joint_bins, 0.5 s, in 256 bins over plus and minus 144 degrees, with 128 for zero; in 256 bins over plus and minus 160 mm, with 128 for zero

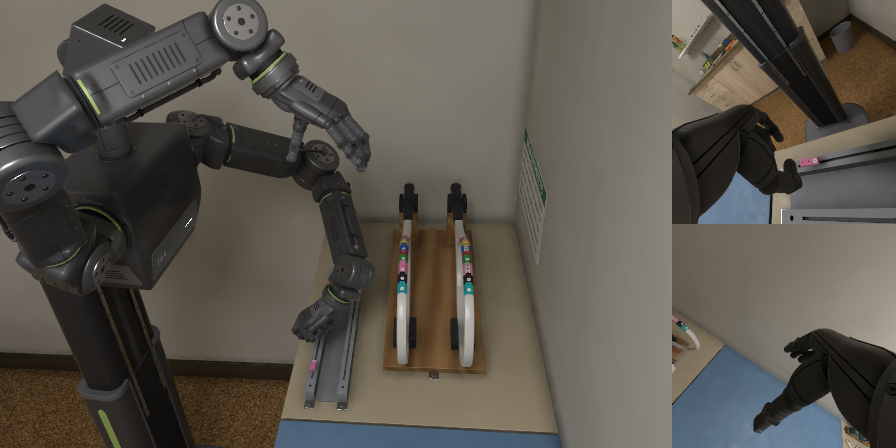R joints 161 31 -125 90 -60 75 -133, 484 -143 722, 0 0 -100, 100 0 0, 81, tips 13 -10 103, 18 89 104, 3 90 105, -11 90 102, -24 88 86. L joints 61 34 -100 92 104 -71 -102, 343 99 125, -3 2 -100, 88 47 -2, 15, tips 14 -20 91, 14 -59 91, 5 -36 62, -8 -34 55, -18 -32 50. Torso joints 893. Base. Camera 683 -836 1097, -23 80 -56, 97 22 -8

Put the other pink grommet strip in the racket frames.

128 128 128 128 128 128 128 255 128 128 128 128 128 128 128 128 128 128 128 128 128 128 128 130 118 116 116 134 131 114 49 128 128 128 128 128 128 128 128 128 128 128 128 128 128 128 127 128 128 128
